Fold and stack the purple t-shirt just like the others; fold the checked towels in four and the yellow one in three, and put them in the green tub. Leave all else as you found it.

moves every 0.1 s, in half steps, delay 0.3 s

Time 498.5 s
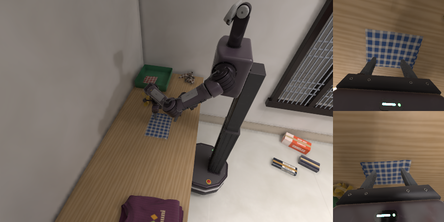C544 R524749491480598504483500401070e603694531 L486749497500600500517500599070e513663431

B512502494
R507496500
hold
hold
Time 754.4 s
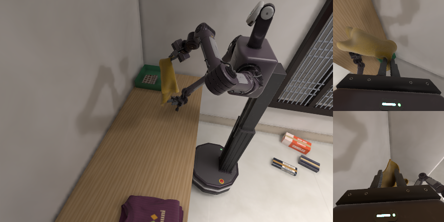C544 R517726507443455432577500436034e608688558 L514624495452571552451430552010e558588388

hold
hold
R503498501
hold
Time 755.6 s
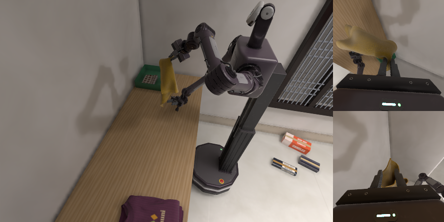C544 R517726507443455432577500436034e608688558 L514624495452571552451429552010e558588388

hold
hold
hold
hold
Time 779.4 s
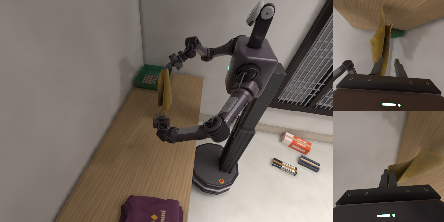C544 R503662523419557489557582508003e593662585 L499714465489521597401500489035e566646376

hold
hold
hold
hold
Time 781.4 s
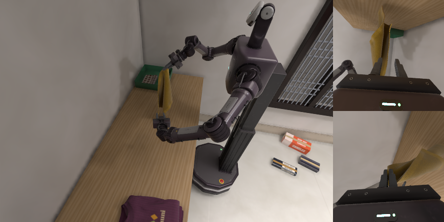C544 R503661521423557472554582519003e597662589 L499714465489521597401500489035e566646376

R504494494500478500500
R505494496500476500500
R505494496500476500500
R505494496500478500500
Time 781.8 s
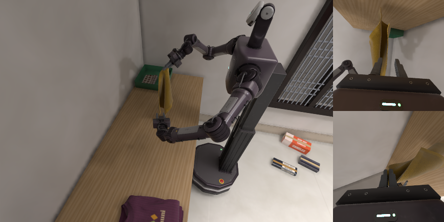C544 R503660519429557460550582528003e598661590 L499714465489521597401500489035e566646376

R504494494500478500500
R504494494500476500500e492484506
R504494494500478500500e492476512
R505494496500478500500
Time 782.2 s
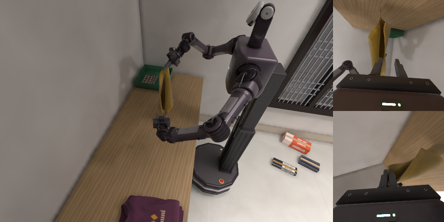C544 R503659518437558448544582537003e597660591 L499714465489521597401500489035e566646376

R507496497500476500500
R505494496498478501500
R505494496498478501500e484478503
R506494495501478502500e484466509
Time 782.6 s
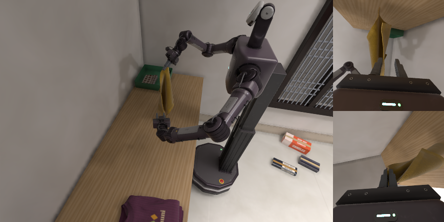C544 R504658516448558437537582544003e595655592 L499714465489521597401500489035e566646376

R507494497501478502500e484462509
R505494496500476500500e483462506
R505496498500476500500e479462503
R505496498500478500500e481464502
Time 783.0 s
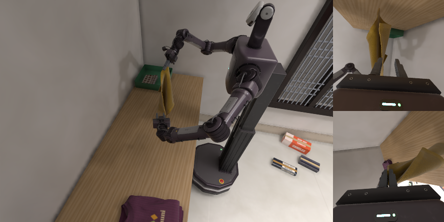C544 R504657515459557429529582550003e592650594 L499714465489521597401500489035e566645376

R505494498500478500500e479462498
R507492497500478500500e479460496
R507494497500478500500e475458494
R507496497500478500500e474460490
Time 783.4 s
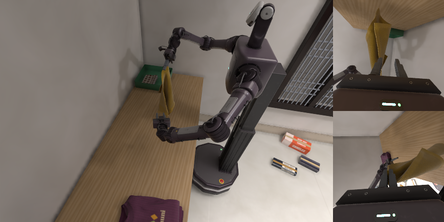C544 R504657514472557423520582554003e589641595 L499714465489521597401500489035e566646376

R507494497501476502500e474460486
R505494498501476502500e472456482
R505494498500478500500e469452481
R507496497500478500500e470452478
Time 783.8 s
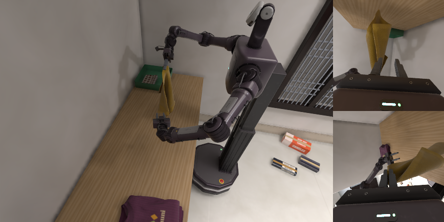C544 R505656513486557419510582556003e584633594 L499714465489521597401500489035e566646376

R507496497500478500500e469450475
R508494499500478500500e471448469
R506494499500480500500e470454463
R506496499500484500500
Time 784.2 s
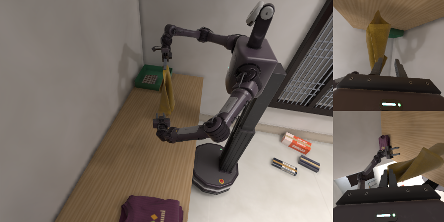C544 R506655512500557418500582557003e579623590 L499714465489521597401500489035e566646376

R506496499501488502500e481470473
R504498500501492502500
R505498502
hold
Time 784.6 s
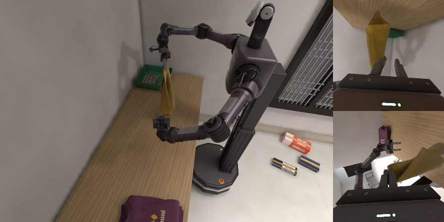C544 R506654512510557419493582557003e575615584 L499714465489521597401500489035e566646376

hold
hold
hold
hold
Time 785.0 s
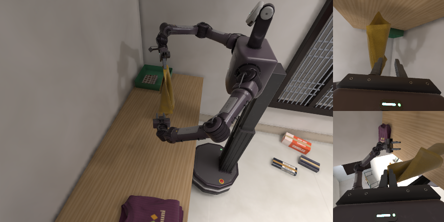C544 R506654512511558419492582557003e574614584 L499714465489521597401500489035e566646376

R506500499
hold
R506500499
hold
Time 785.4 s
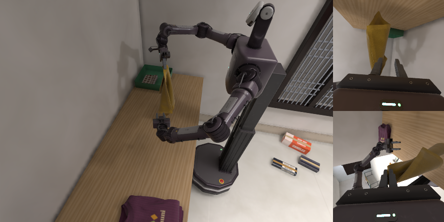C544 R506654512512558419492582557003e574614584 L499714465489521597401500489035e566646376

hold
hold
R505498502
hold
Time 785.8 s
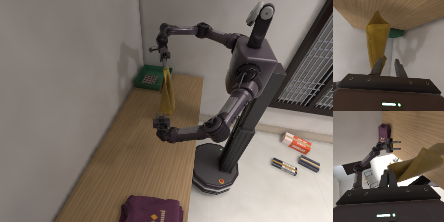C544 R506654512511558419492582557003e575614584 L499714465489521597401500489035e566646376

hold
hold
hold
hold
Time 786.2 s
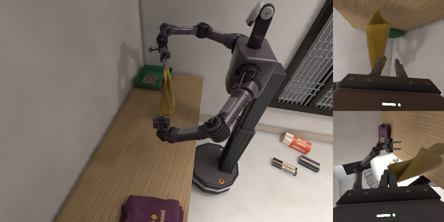C544 R506654512511558419492582557003e575614584 L499714465489521597401500489035e566646376

hold
hold
hold
hold
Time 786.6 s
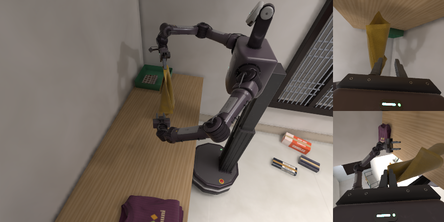C544 R506654512511558419492582557003e575614584 L499714465489521597401500489035e566646376

hold
hold
hold
hold
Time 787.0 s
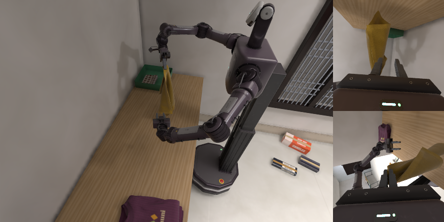C544 R506654512511558419492582557003e575614584 L499714465489521597401500489035e566646376

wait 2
L501492506500502500500
L499486513498504501500
L495478522498506501500
L490468531497508499500
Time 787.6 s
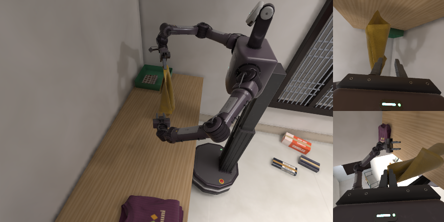C544 R506654512511558419492582557003e575614584 L499714465490521597401500490035e566645376

L487462539496510500500
L485460544494512501497
L487462545494514501500
L489466544496514500500
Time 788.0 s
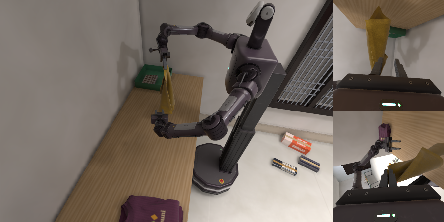C544 R506654512511558419492582557003e575614584 L496708471496523597400500496035e562643378

L490472542496514502500
L494476540495514502500
L496480539494514501500
L498482538496512500500
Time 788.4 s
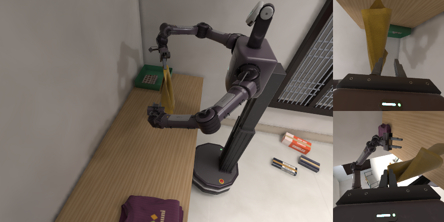C544 R506654512511558419492582557003e575614584 L493701481506526596400499507032e555640384

L501488537496512500500
L503492536496514500497
L505494535496512502500
L508500533496508502500
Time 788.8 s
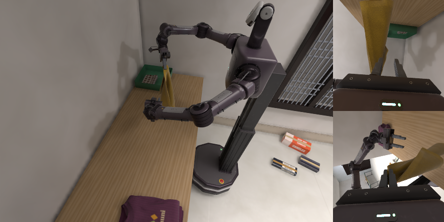C544 R506654512511558419492582557003e575614584 L491697489516530594401500517032e549637392

L508504532496508502496
L509508531496508502500
L508510527498506501500
L507510521497506499500
